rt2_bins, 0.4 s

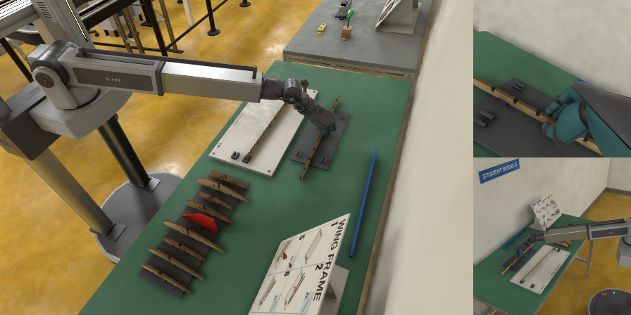R 895 319 13, 2 28 -96, 100 -7 0, 11, tips 15 35 122, 24 61 122, 6 61 123, -8 31 78, -18 32 70. Base. Camera 1014 -538 794, -36 57 -74, 90 41 -12

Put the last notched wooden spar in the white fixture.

0 128 128 128 128 128 128 252 128 132 128 128 128 128 128 123 128 128 128 128 128 128 128 128 128 128
